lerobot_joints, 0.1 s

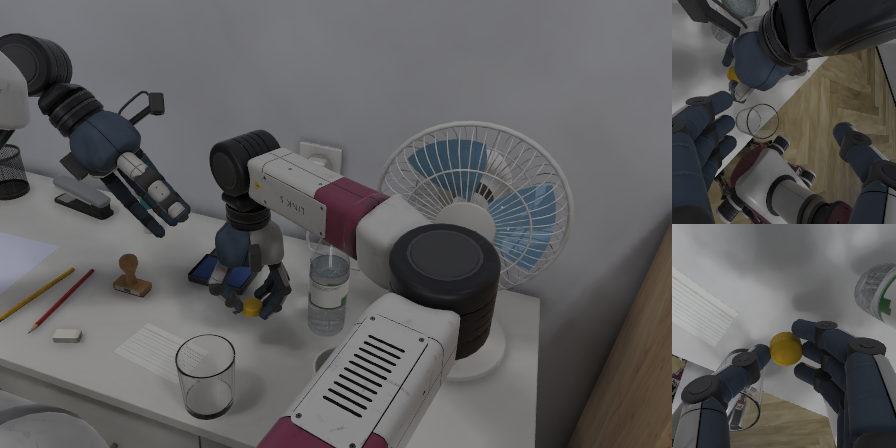R joints 119 21 85 87 99 89 -60, 624 -60 103, 0 0 -100, 57 -82 0, 27, tips 0 -21 144, 23 16 145, 0 24 147, -23 16 145. L joints 129 43 92 105 -53 -59 113, 562 17 275, 2 -72 -70, -61 -56 56, 91, tips 0 56 145, 23 -53 147, 0 -53 147, -23 -53 147. Torso joints 107. Camera 52 -351 660, 81 24 -54, 32 -95 6
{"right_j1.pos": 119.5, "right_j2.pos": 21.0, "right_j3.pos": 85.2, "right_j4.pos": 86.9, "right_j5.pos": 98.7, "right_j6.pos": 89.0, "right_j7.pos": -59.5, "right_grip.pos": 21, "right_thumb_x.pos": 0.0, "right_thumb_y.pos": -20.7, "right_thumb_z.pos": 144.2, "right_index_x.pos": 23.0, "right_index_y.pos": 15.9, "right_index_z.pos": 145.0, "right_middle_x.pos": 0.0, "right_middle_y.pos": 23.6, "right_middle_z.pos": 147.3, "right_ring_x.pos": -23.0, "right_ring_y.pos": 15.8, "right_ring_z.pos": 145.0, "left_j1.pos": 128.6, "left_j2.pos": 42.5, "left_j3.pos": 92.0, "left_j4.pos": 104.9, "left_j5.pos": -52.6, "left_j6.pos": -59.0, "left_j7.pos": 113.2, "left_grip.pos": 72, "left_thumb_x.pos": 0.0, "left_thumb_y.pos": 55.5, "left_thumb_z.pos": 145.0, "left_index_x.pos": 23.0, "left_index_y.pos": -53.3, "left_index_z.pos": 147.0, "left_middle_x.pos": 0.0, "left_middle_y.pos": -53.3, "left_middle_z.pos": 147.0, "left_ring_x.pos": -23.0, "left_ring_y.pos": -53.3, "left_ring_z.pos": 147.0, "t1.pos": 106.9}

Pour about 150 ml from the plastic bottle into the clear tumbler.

{"right_j1.pos": 122.6, "right_j2.pos": 25.6, "right_j3.pos": 87.7, "right_j4.pos": 90.3, "right_j5.pos": 101.5, "right_j6.pos": 93.2, "right_j7.pos": -72.2, "right_grip.pos": 9, "right_thumb_x.pos": 0.0, "right_thumb_y.pos": -13.6, "right_thumb_z.pos": 141.8, "right_index_x.pos": 23.0, "right_index_y.pos": 15.5, "right_index_z.pos": 144.9, "right_middle_x.pos": 0.0, "right_middle_y.pos": 13.8, "right_middle_z.pos": 144.7, "right_ring_x.pos": -23.0, "right_ring_y.pos": 15.5, "right_ring_z.pos": 144.9, "left_j1.pos": 117.1, "left_j2.pos": 45.2, "left_j3.pos": 95.3, "left_j4.pos": 107.6, "left_j5.pos": -56.6, "left_j6.pos": -45.5, "left_j7.pos": 99.4, "left_grip.pos": 73, "left_thumb_x.pos": 0.0, "left_thumb_y.pos": 56.0, "left_thumb_z.pos": 145.0, "left_index_x.pos": 23.0, "left_index_y.pos": -53.6, "left_index_z.pos": 147.0, "left_middle_x.pos": 0.0, "left_middle_y.pos": -53.6, "left_middle_z.pos": 147.0, "left_ring_x.pos": -23.0, "left_ring_y.pos": -53.6, "left_ring_z.pos": 147.0, "t1.pos": 105.9}
